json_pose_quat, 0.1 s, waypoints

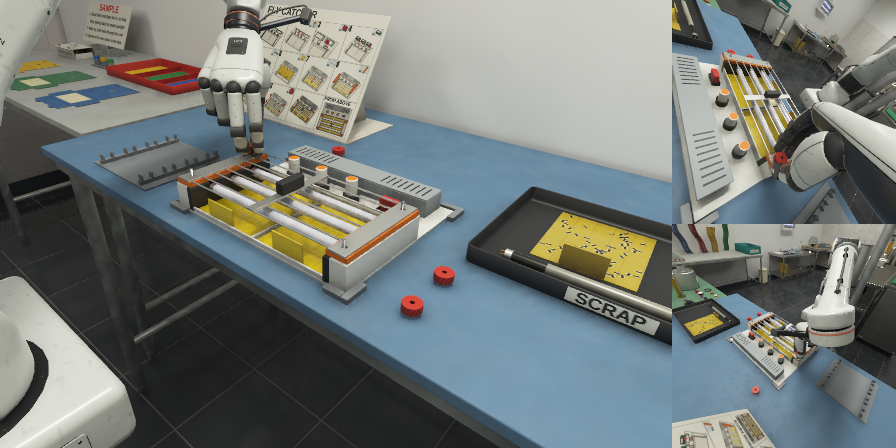R 596 166 81, 0 -1 -100, -79 -62 1, 17, tips 21 47 176, 34 85 177, 9 86 178, -14 61 80, -31 60 72. Base. Camera 77 -471 380, 66 55 -50, 65 -76 1
{"arm": {"position": [0.596, 0.166, 0.081], "rotation": [0.004, 0.899, -0.438, 0.002], "gripper": 0.017, "thumb": [0.021, 0.047, 0.176], "index": [0.034, 0.085, 0.177], "middle": [0.009, 0.086, 0.178], "ring": [-0.014, 0.061, 0.080], "little": [-0.031, 0.060, 0.072]}, "base": [0.000, 0.000, 0.000]}

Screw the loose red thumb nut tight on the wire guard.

{"arm": {"position": [0.597, 0.166, 0.081], "rotation": [0.000, 0.841, -0.540, -0.001], "gripper": 0.002, "thumb": [0.023, 0.061, 0.172], "index": [0.033, 0.081, 0.176], "middle": [0.009, 0.079, 0.175], "ring": [-0.015, 0.061, 0.080], "little": [-0.030, 0.060, 0.072]}, "base": [0.000, 0.000, 0.001]}
